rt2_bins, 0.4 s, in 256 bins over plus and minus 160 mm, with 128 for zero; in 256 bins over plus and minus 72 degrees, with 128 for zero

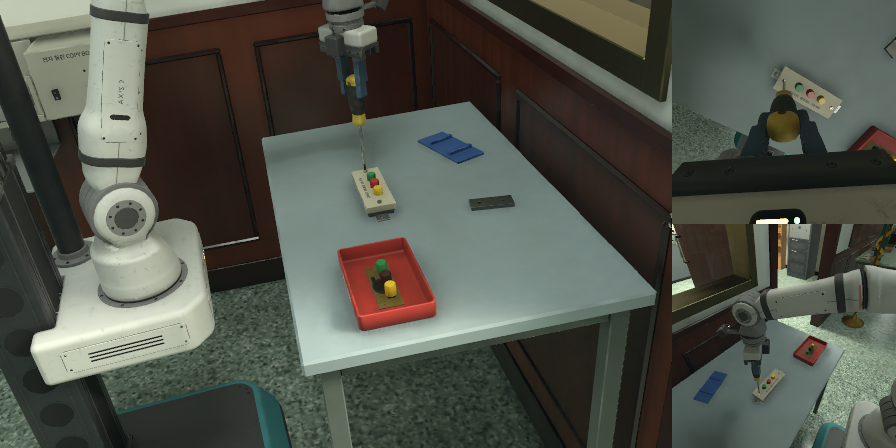R 526 122 965, 1 0 -100, 50 -86 1, 31. Base. Camera 240 -1089 1414, 15 84 -51, 96 -24 -12

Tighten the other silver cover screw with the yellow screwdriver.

0 130 126 130 128 128 202 205 128 128 128
